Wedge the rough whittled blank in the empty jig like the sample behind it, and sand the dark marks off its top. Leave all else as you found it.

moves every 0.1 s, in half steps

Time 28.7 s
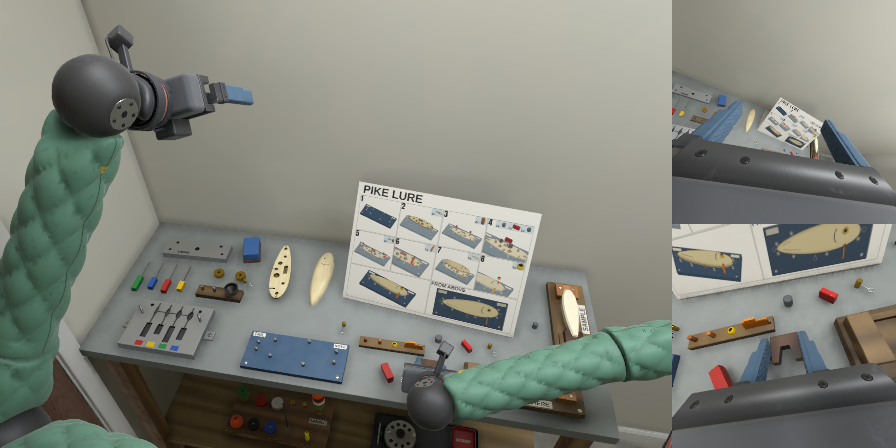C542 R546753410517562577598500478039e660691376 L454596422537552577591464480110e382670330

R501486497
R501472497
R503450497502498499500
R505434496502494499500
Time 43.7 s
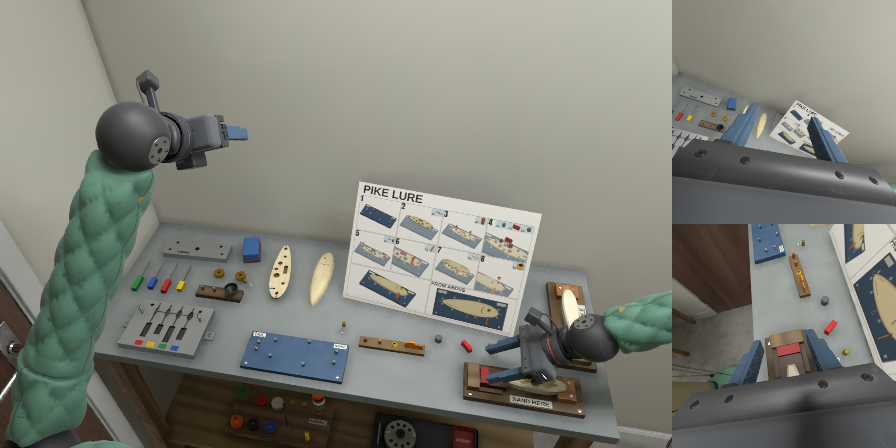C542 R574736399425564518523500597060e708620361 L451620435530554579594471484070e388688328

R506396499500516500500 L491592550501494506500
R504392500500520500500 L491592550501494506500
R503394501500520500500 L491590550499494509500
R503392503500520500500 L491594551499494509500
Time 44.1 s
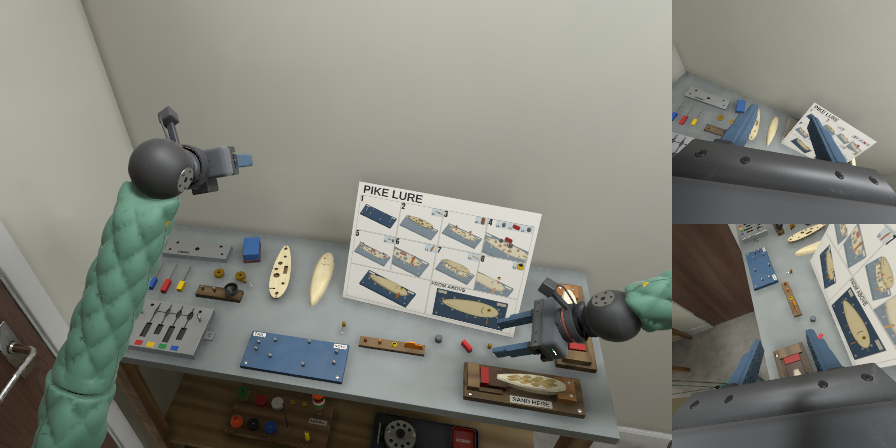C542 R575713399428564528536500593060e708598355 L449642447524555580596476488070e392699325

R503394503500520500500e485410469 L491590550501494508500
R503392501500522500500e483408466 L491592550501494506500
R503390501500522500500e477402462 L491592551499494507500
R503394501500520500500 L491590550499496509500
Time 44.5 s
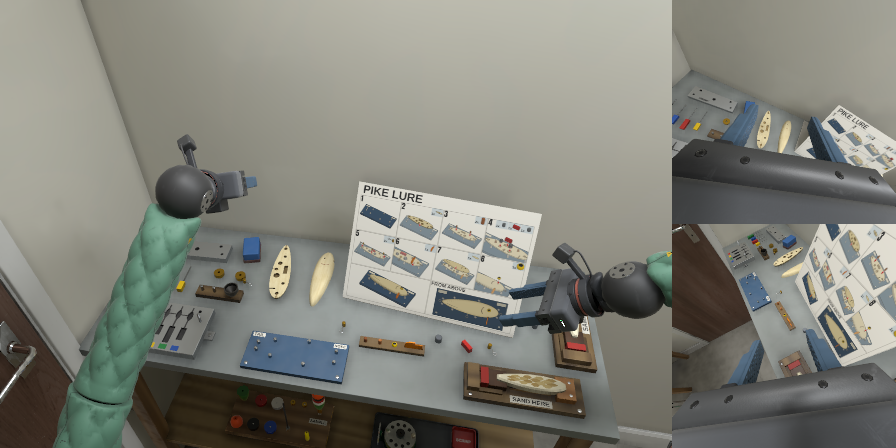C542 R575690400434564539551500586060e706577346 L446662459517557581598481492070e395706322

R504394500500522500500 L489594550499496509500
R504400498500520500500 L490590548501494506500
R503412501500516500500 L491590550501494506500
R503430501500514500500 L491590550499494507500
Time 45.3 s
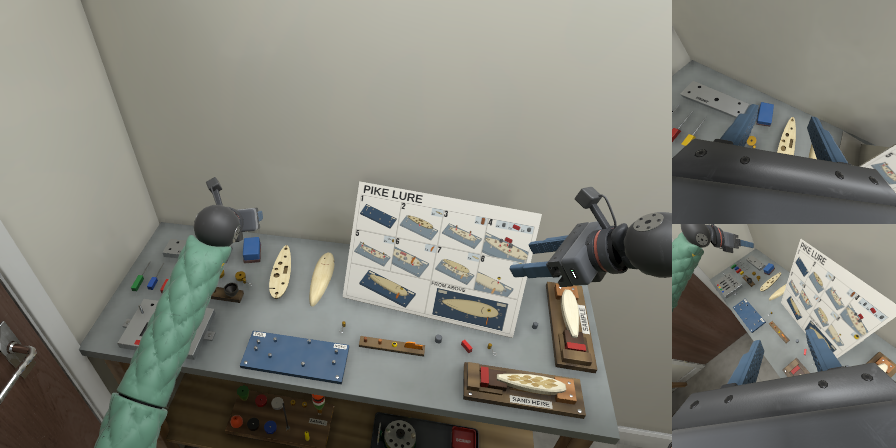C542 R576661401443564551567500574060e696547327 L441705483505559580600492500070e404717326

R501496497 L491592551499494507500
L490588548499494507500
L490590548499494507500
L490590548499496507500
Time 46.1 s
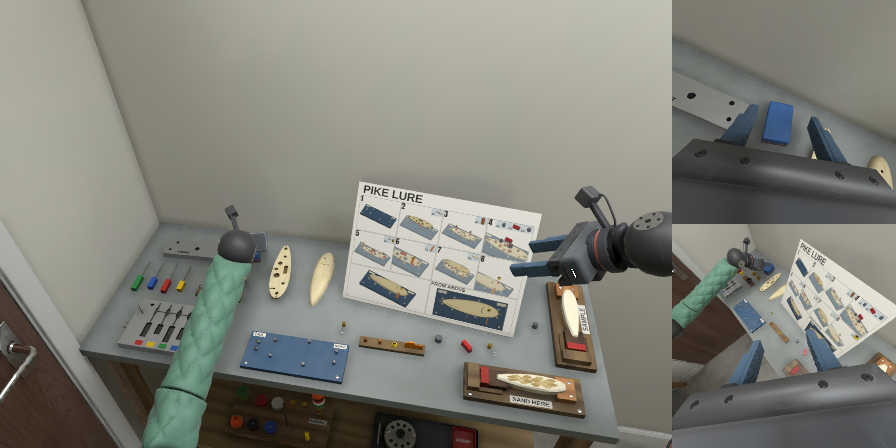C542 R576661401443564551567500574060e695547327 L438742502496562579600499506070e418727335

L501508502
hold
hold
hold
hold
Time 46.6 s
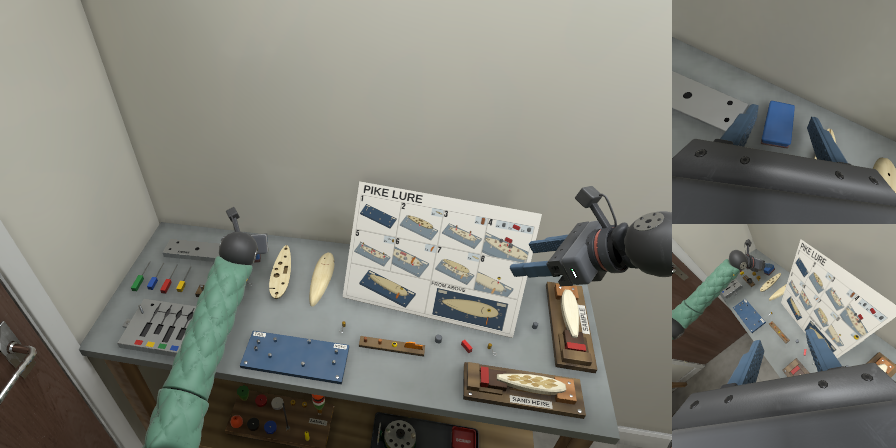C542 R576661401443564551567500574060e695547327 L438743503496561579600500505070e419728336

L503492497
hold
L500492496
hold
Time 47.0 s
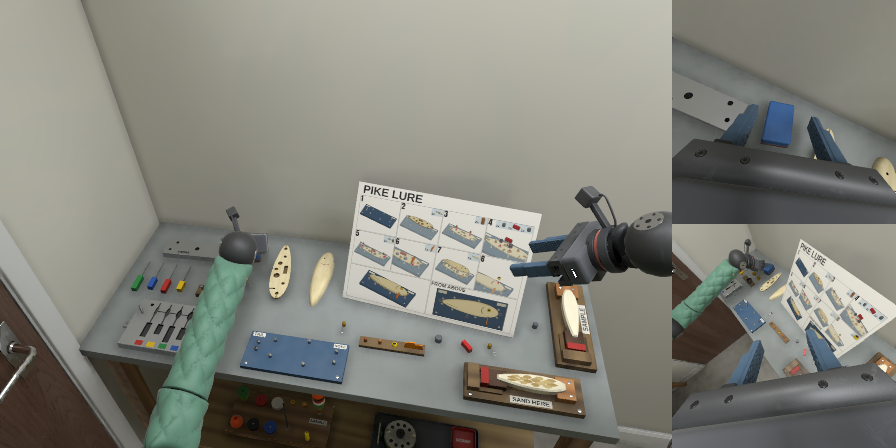C542 R576661401443564551567500574060e695547327 L438743503496561579600500505070e419727336

L501496497
hold
L500500500
L498508505500498500500
L497522508
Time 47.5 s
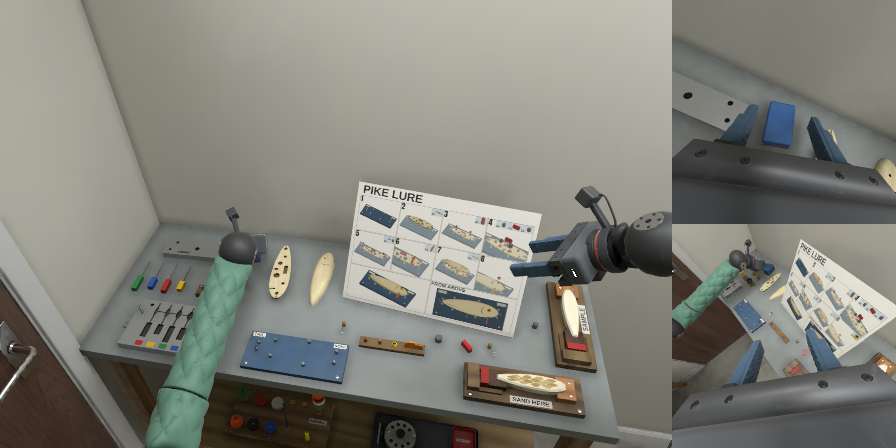C542 R576661401443564551567500574060e695547327 L437744503495562579600500506070e419728336

L497534508
L497532503
L498522501
L499510498
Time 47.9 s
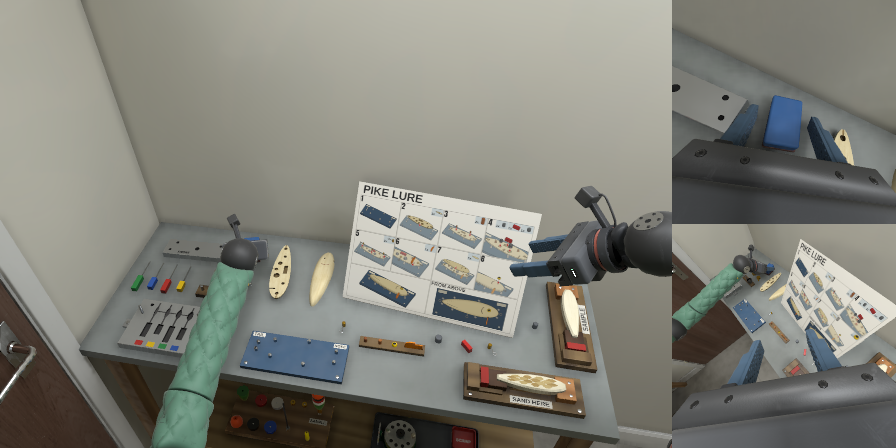C542 R576661401443564551567500574060e695547327 L436752505495562579600500506070e421730337

L503500497
L503496497
L501496497500500500460
L501496497500500500460
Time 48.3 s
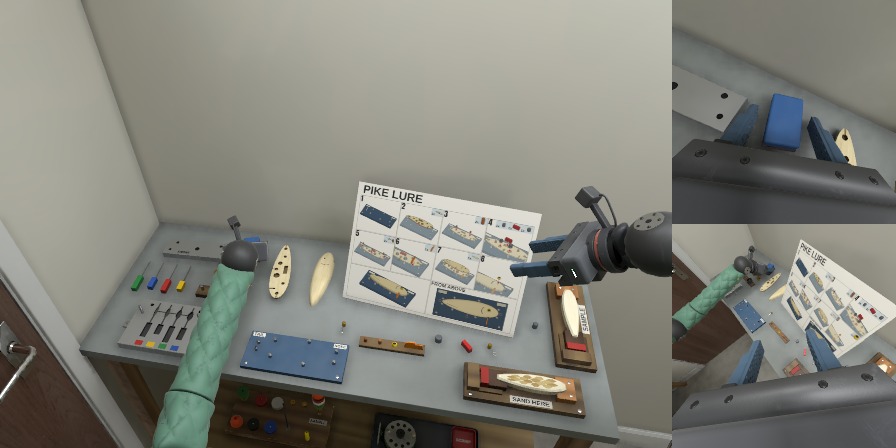C542 R576661401443564551567500574060e695547327 L437752505495562579600500506070e422730337

L501496497500500500460
L501496497500500500460
L501496497500500500490
L501496497500500500490
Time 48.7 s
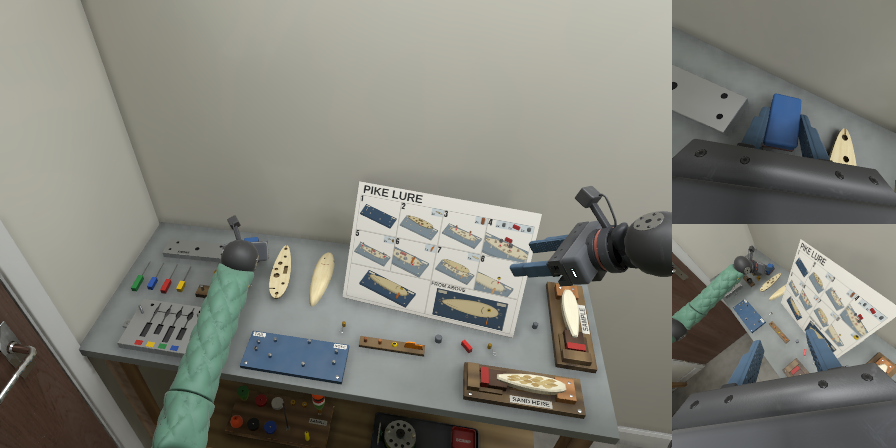C542 R576661401443564551567500574060e695547327 L437752505495562579600500506040e422730337

L501496497500500500490
L501496497500500500490
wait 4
L501486497
L501472497
L504448494
L511432489500502500500
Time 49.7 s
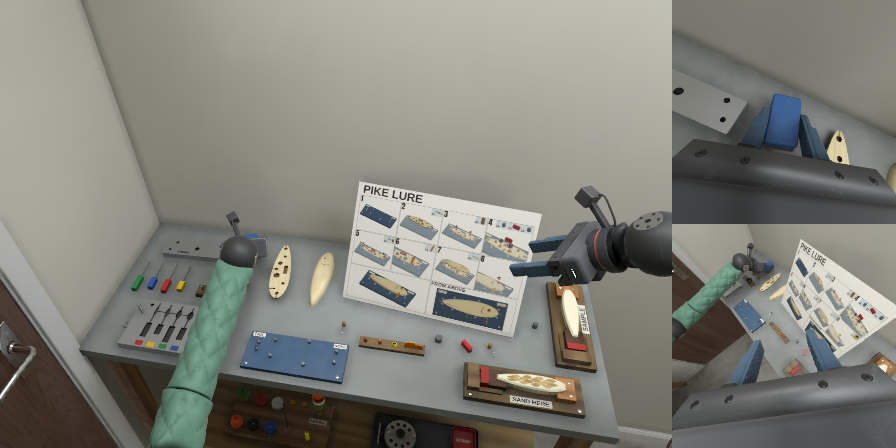C542 R576661401443564551567500574060e695547327 L437747505495562578600500506040e420728337

L532430467500510500500
L554444442500518500500
L569466427502522499500
L581486420500526500500
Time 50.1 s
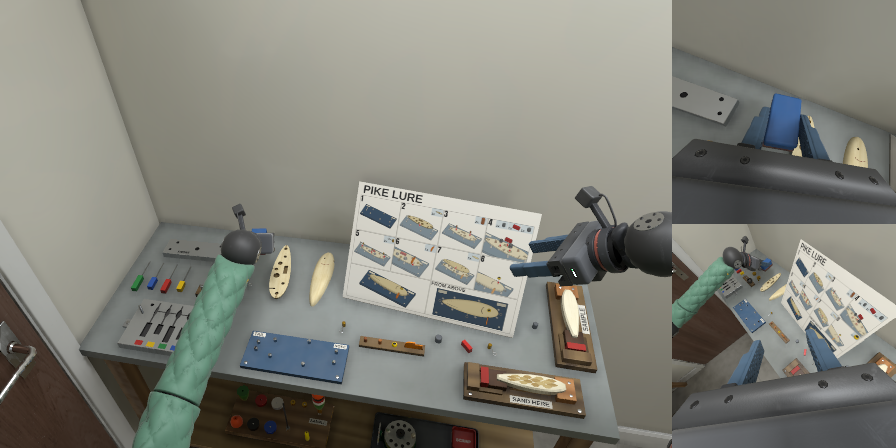C542 R576661401443564551567500574060e695547327 L447736494504562579600500495040e413725330

L585498418500528500500
L586498420500528500500
L586498422500528500500
L589498423500528500500
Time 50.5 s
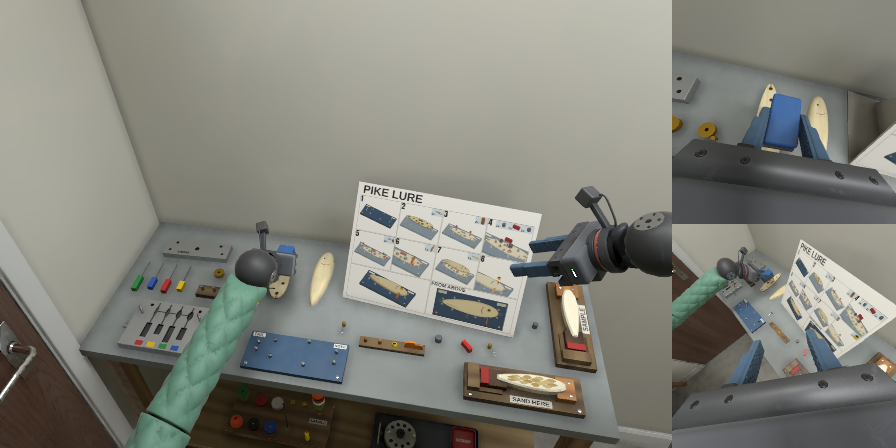C542 R576661401443564551567500574060e695547327 L465736477519562576597500475040e407723320

L592498424499528498500
L592498426499528498500
L593498428500528500500
L595498431500530500500
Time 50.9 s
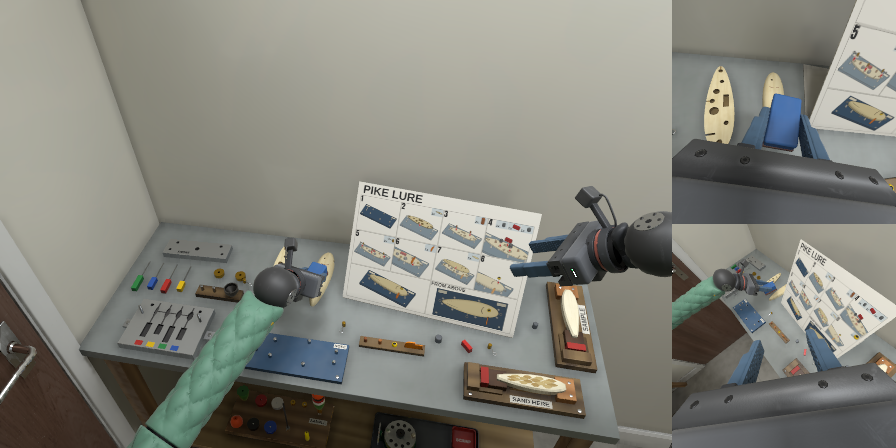C542 R576661401443564551567500574060e695547327 L485736461535562571590500456040e403721314

L597498433500530500500
L598498434500528500500
L600498438499528498500
L603496441499530498500
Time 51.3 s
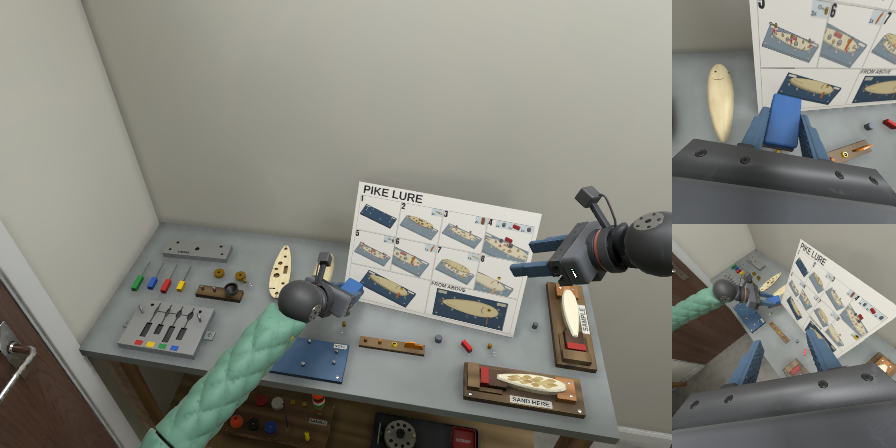C542 R576661401443564551567500574060e695547327 L506736447549562561578500438040e403721315

L604496443500530500500
L604498443500530500500
L604498447502530499500
L604496447502530499500
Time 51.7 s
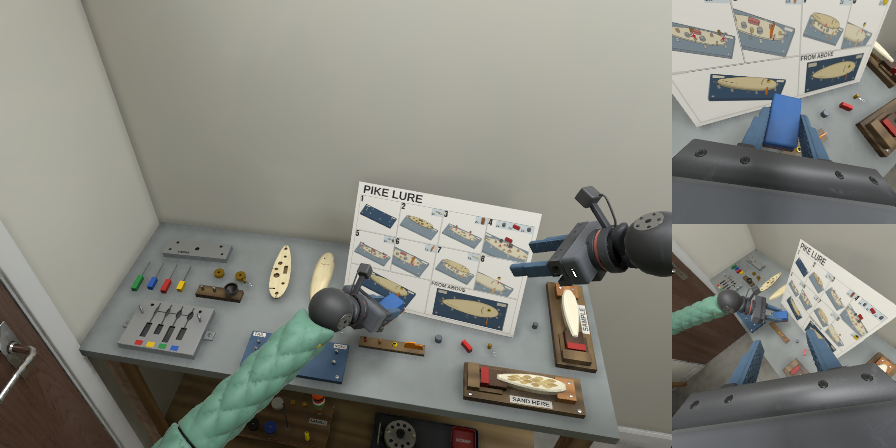C542 R576661401443564551567500574060e695547327 L529736435561562549562500422040e408724320

L604496447499530498500
L604494447499530498500
L605494445500530500500
L603494445500530500500
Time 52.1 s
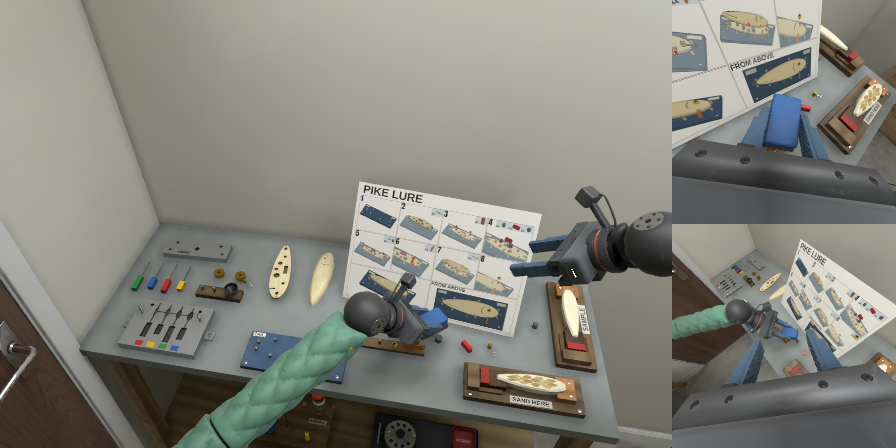C542 R576661401443564551567500574060e695547327 L551736424571561534543500410040e416729328

L601494446500530500500
L601492446500530500500
L600492444500530500500
L602492444500530500500
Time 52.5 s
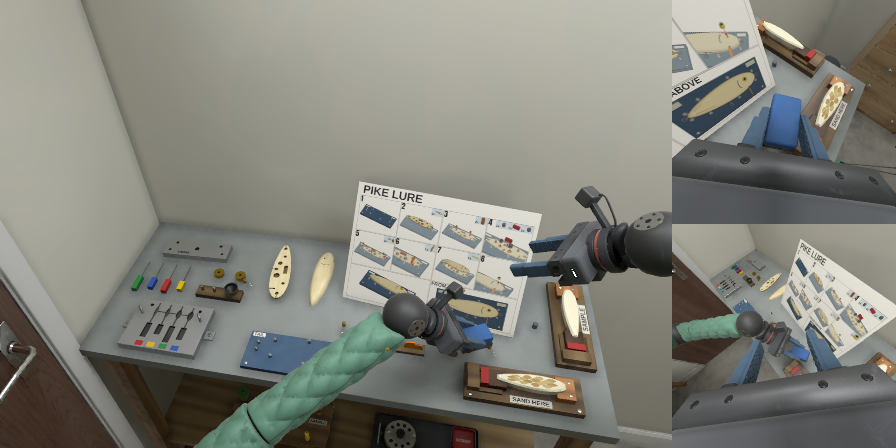C542 R576661401443564551567500574060e695547327 L574735412577562517522500402040e429735338

L600492444500530500500
L599492442500530500500
L598490443500530500500
L598490443500530500500
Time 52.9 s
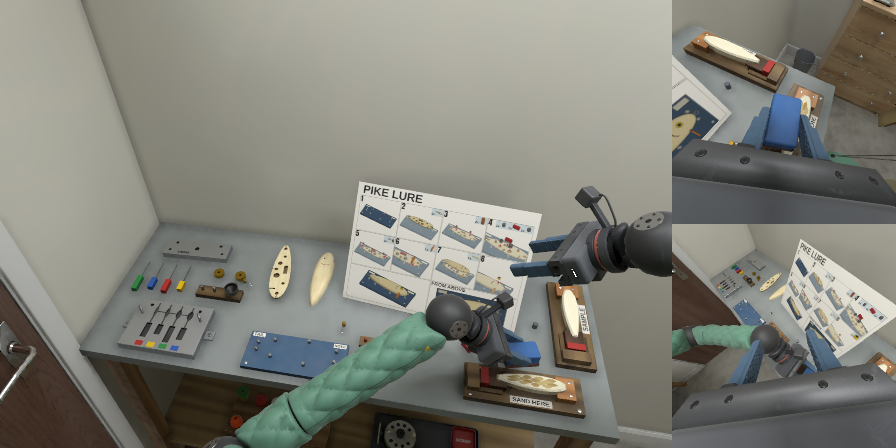C542 R576661401443564551567500574060e695546328 L595734401579562500500500400040e445740348

L590494446500528500500
L576502455500524500500
L554518468500518500500
L533532480500510500500
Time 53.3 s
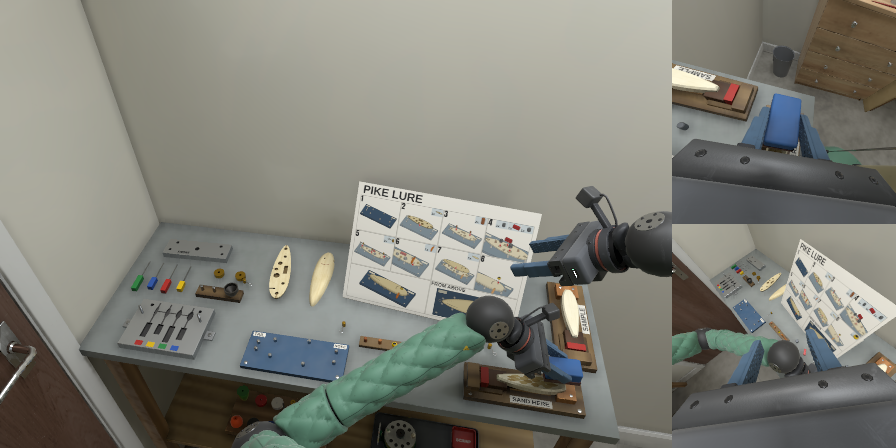C542 R576661401443564551567500574060e695546328 L612735391577562485481500402040e459742355

L512530488500504500500
L502522495
L499510498
hold
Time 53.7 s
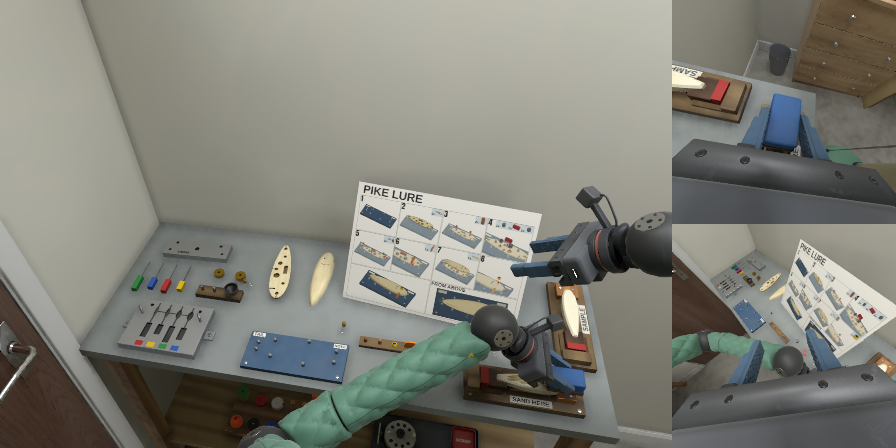C542 R576661401443564551567500574060e695546327 L614741390577562484479500402040e460744354

L499498498
hold
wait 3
L497498499
hold
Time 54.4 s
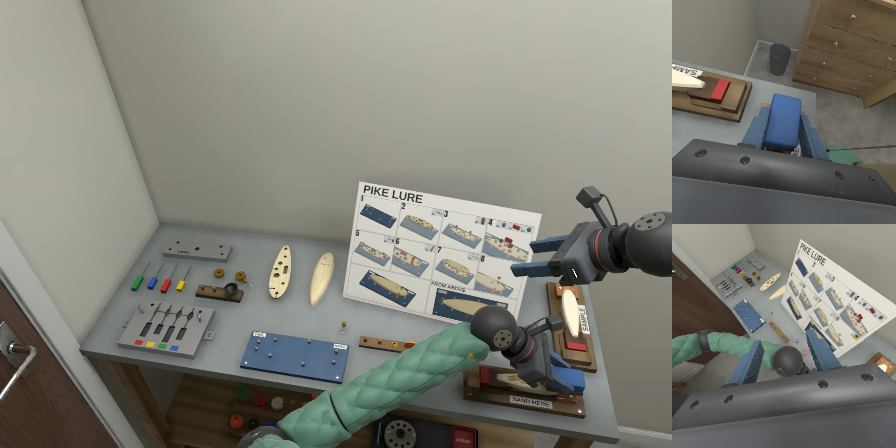C542 R576661401443564551567500574060e695546327 L613741390577562484479500402040e460744354

hold
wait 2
L501500497
L491502499
L474504505
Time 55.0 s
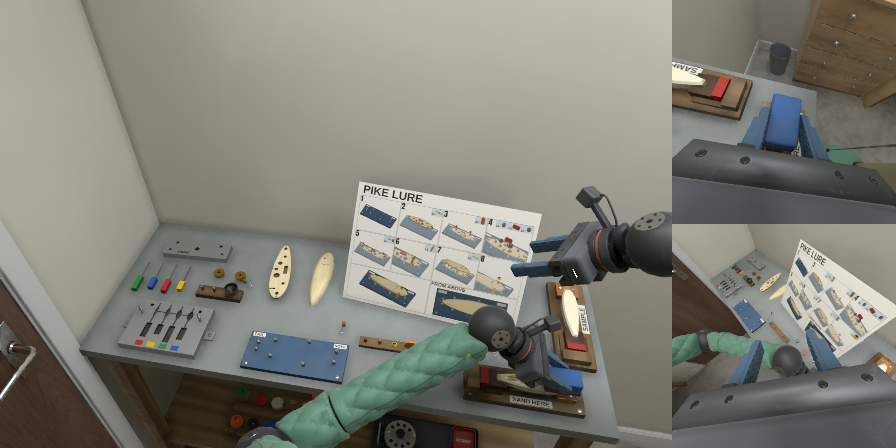C542 R576661401443564551567500574060e695546328 L612742391577562484480500402040e459744353

L452504510
L431504512
L417506514
L411504516
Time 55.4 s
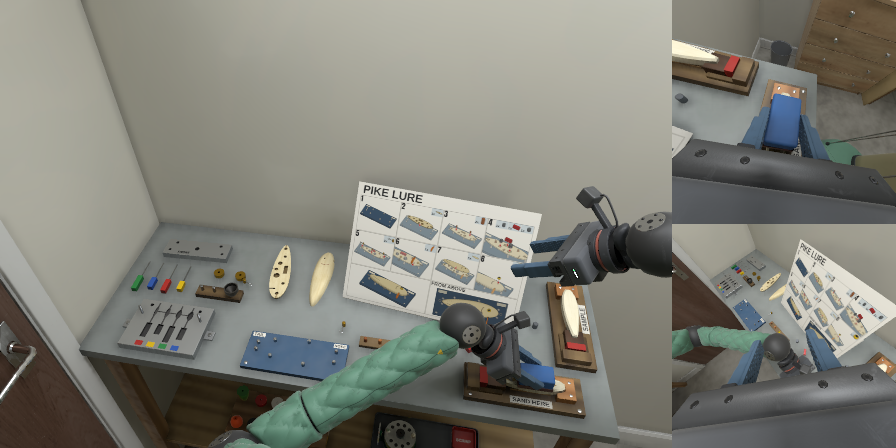C542 R576661401443564551567500574060e695547328 L597742394577561484480500402040e447740350

L422504516
L442504512
hold
L509502496
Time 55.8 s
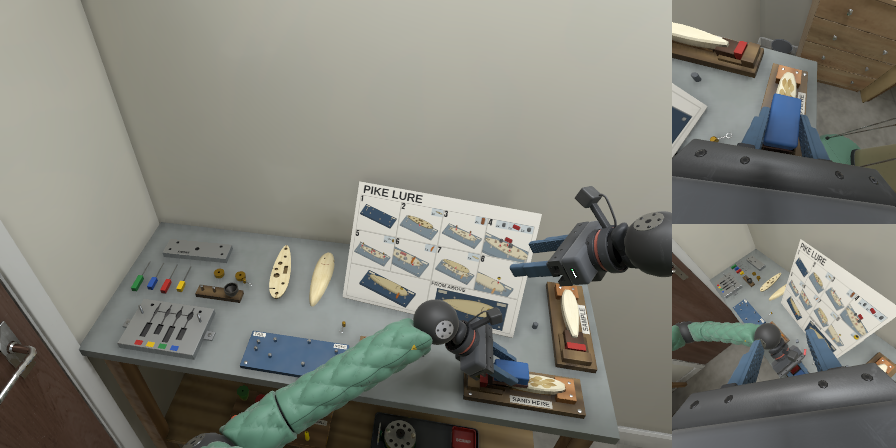C542 R576661401443564551567500574060e695547328 L587742396578561484480500402040e436735347

L543502488
L571502483
L585502479
L586502478500500500500
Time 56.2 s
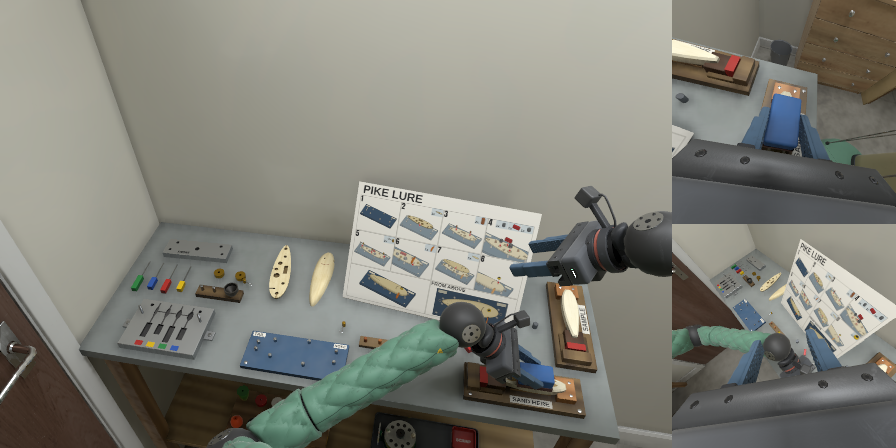C542 R576661401443564551567500574060e695547328 L601742393577562484479500402040e447739351

L576504481
L561502485
hold
L495504498
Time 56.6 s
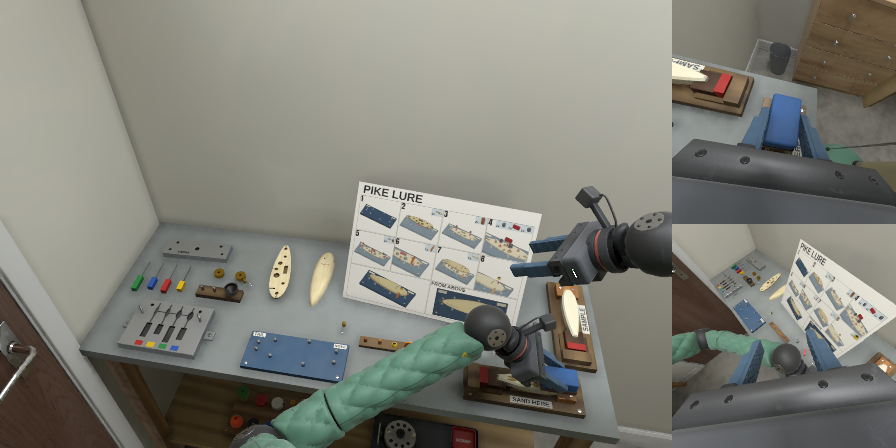C542 R576661401443564551567500574060e695547328 L611742391577561484479500402040e457743354

L460504504
L433504511
L417504516
L413502515
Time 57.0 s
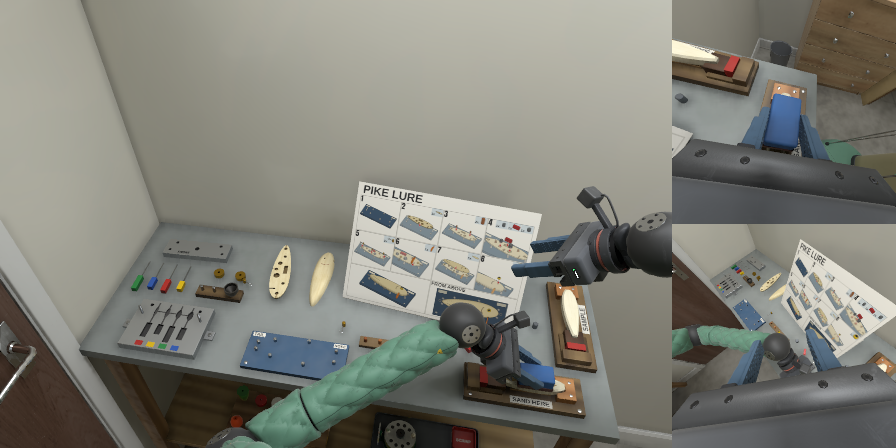C542 R576661401443564551567500574060e695547327 L597742394577561484479500402040e446739351

L421502514
L441502510
hold
L511502495
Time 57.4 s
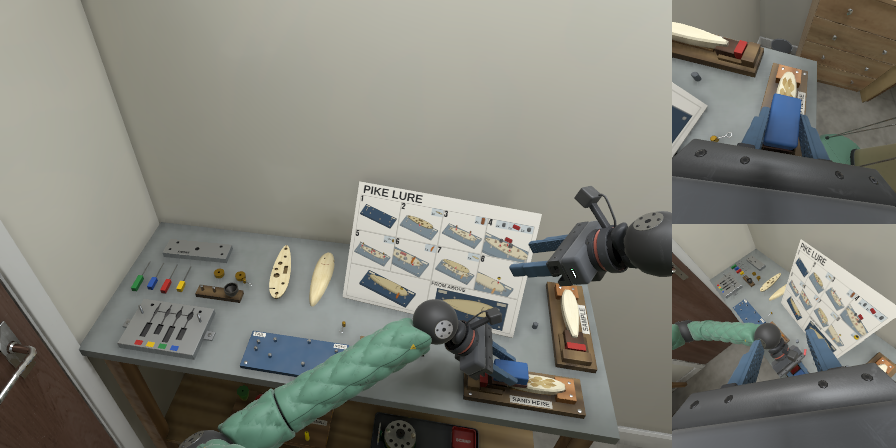C542 R576661401443564551567500574060e695547328 L587742396578561484479500402040e435734348

L545502489
L573504482
L583504480
L588504478
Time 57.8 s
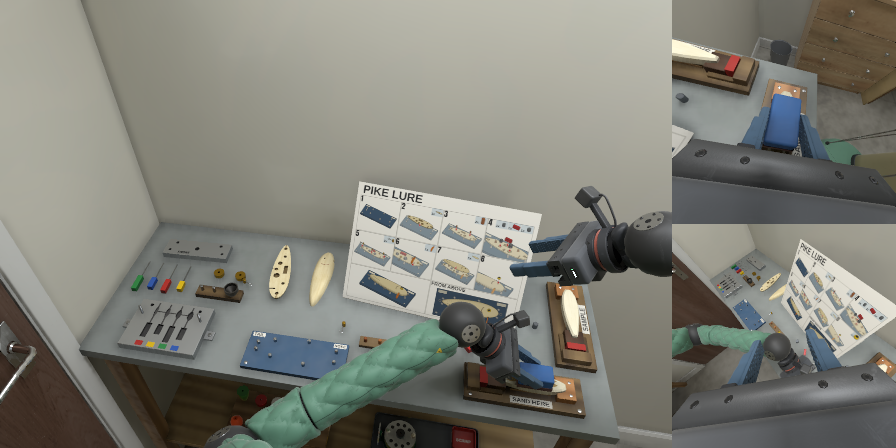C542 R576661401443564551567500574060e695547328 L601742393577562484479500402040e446738352

L576504481
L562504482
hold
L497504497
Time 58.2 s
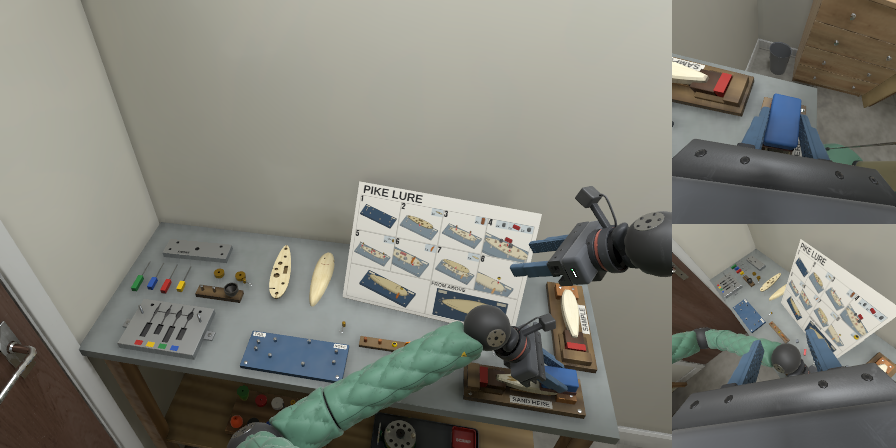C542 R576661401443564551567500574060e695547328 L611742391577562484479500402040e456742354

L463504505
L433504511
L417504516
L413502515
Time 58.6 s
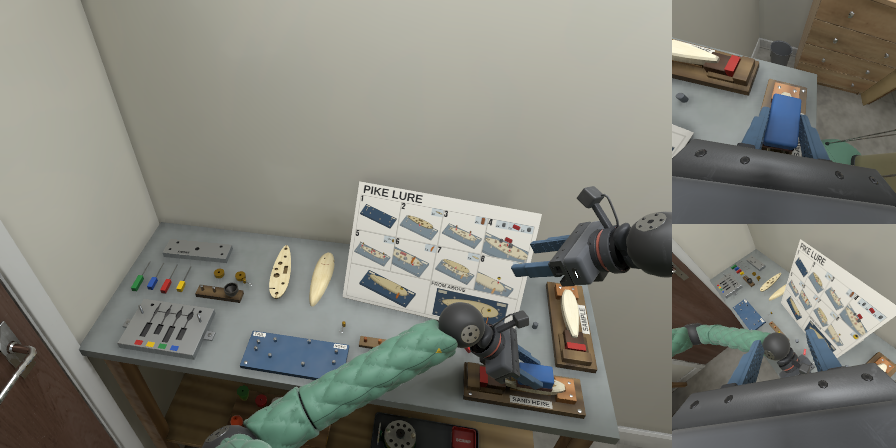C542 R576661401443564551567500574060e695547327 L597742394577561484479500402040e445738351

L425504512
L442504512
L474502505
L511502495
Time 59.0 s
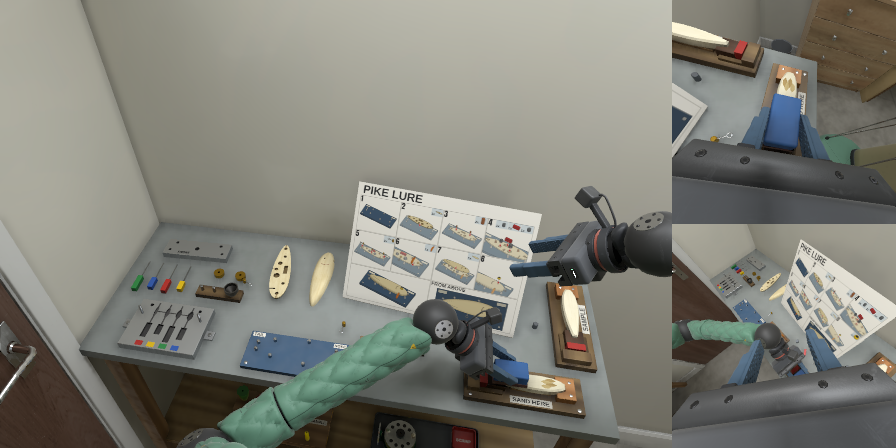C542 R576661401443564551567500574060e695547328 L587742396578561484479500402040e435733348

L545502488
L571504483
L583504480
L588504478
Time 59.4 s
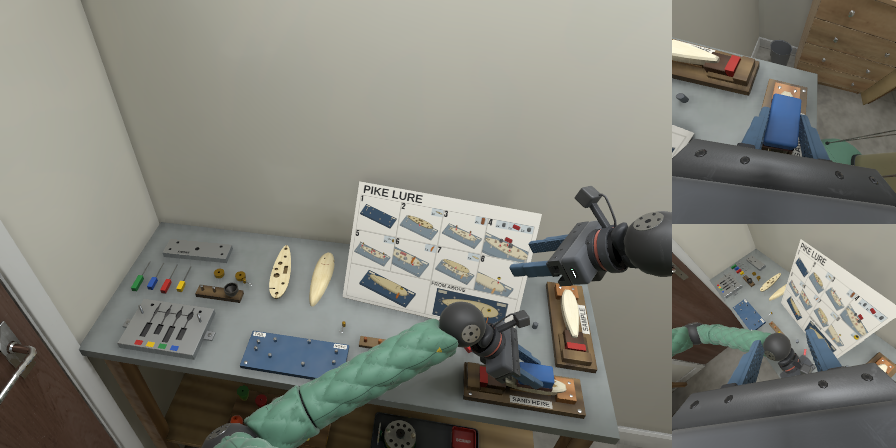C542 R576661401443564551567500574060e695547328 L602742393577562484479500402040e446737352

L576504481
L560504483
hold
L494504496
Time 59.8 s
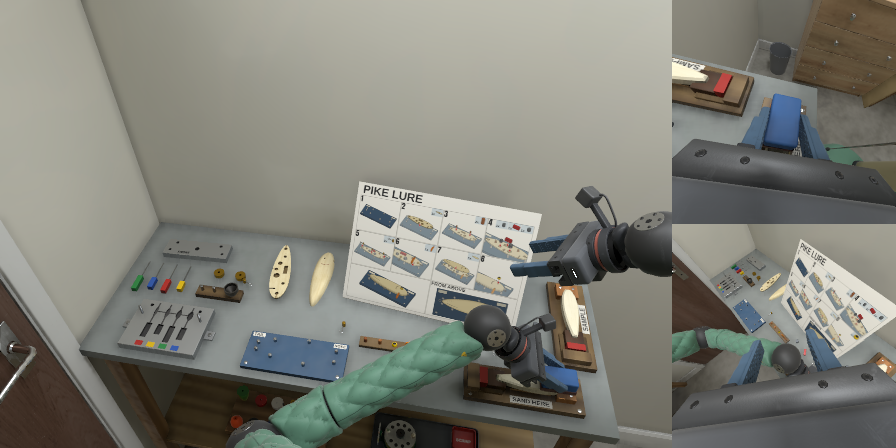C542 R576661401443564551567500574060e695546328 L611742391577561484479500402040e456741355

L460504504
L433504511
L419504515
L414504517
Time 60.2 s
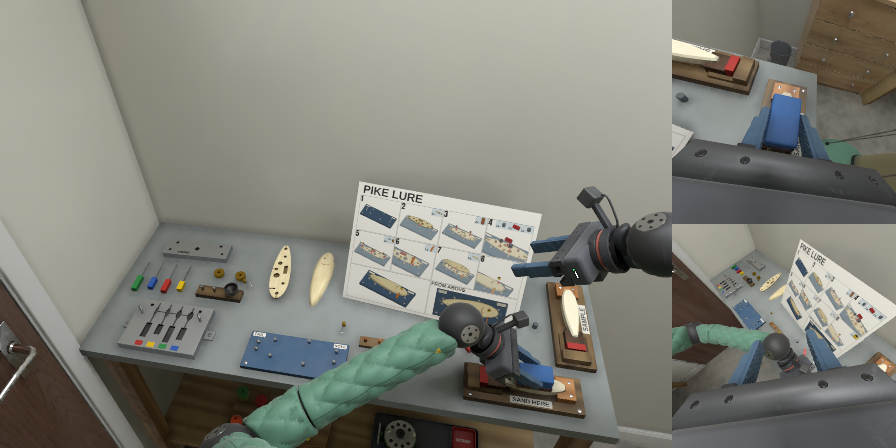C542 R576661401443564551567500574060e695547327 L597742394577561484479500402040e444737352

L426504514
L442504512
L466504506
hold
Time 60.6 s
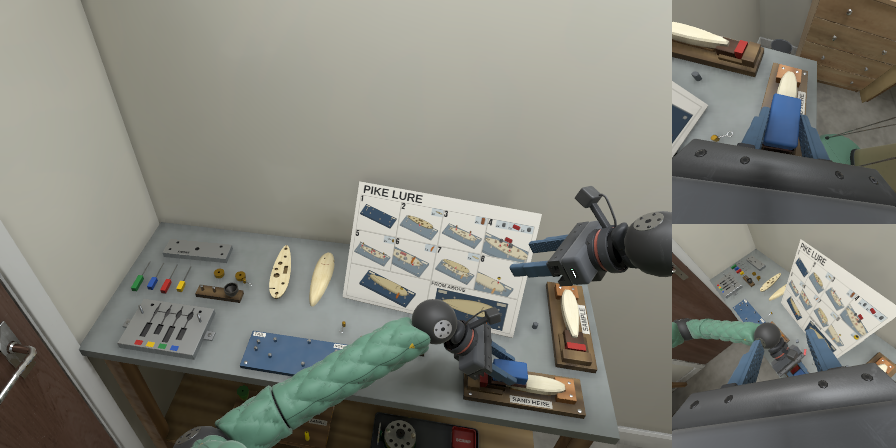C542 R576661401443564551567500574060e695547328 L586742396578560484479500402040e434732349

L497502497
hold
hold
hold
L499490498501500502500
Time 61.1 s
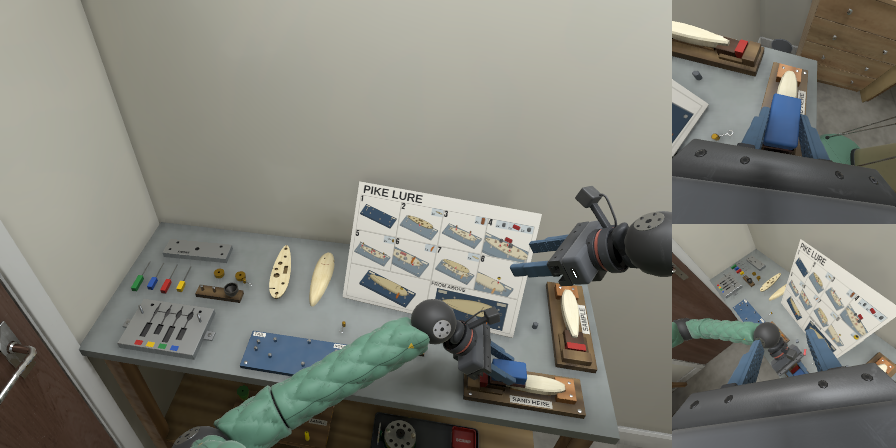C542 R576661401443564551567500574060e695547328 L586742396578561484479500402040e433732348

L497480499
L489460505501496502500
L474450515500490500500
L448462535500478500500
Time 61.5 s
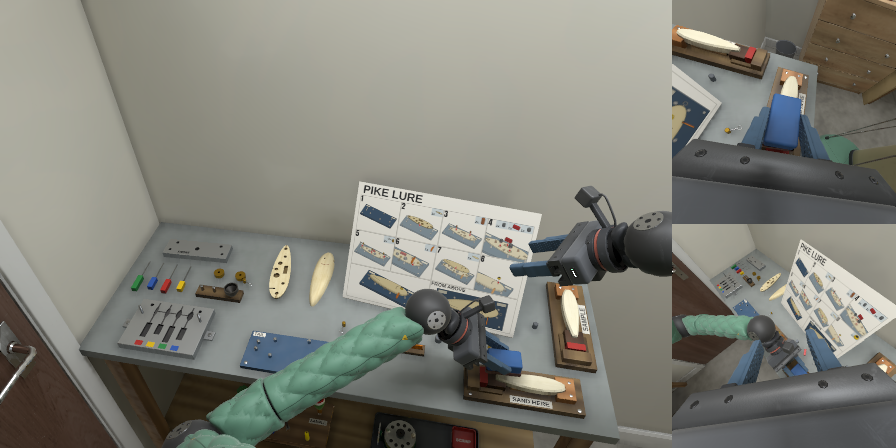C542 R576661401443564551567500574060e695546328 L581734399578561488485500401040e430729350

L423486550500470500500
L410502558500466500500
L408508559500464500500
L410508558500464500500
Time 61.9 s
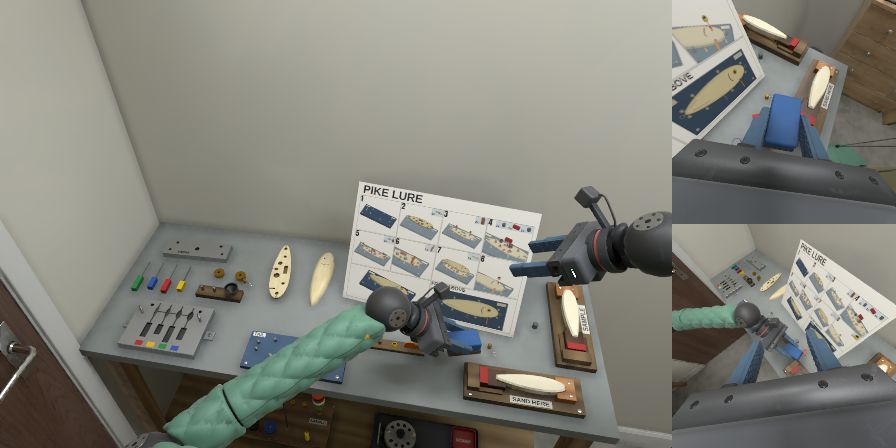C542 R575661401443564551567500574060e695547327 L562735412578561509511500401040e416721341

L410508558500466500500
L406508560501466502500
L405506558501464502500
L403502559500464500500
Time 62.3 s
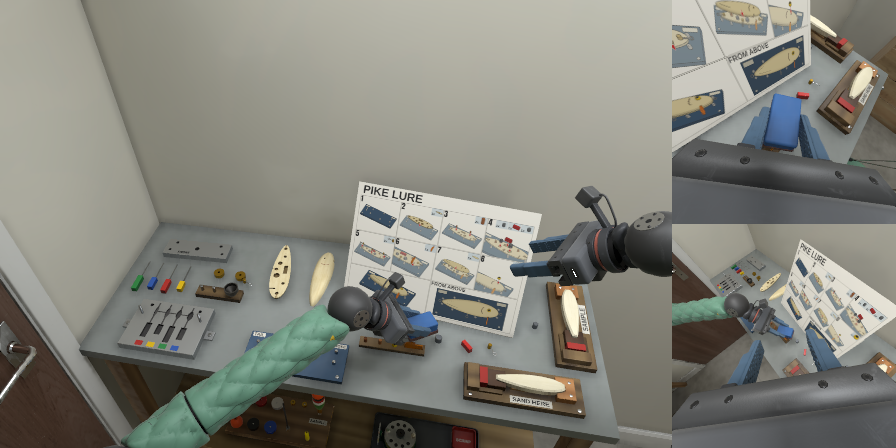C542 R576661401443564551567500574060e695547327 L540737426573562529537500407040e404713332

L404502556500466500500
L402502555503466501500
L405500553502466499500
L402498555500464500500
